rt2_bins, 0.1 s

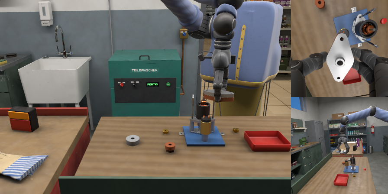R 734 131 232, 1 0 -100, -97 -24 -1, 48, tips 0 -36 176, 15 33 178, -15 34 178. Base. Camera 1693 437 578, -78 -53 -34, -56 83 -2

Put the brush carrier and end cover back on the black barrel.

0 118 115 131 128 128 136 199 128 128 128 128 128 128 128 128 128 128 128 128
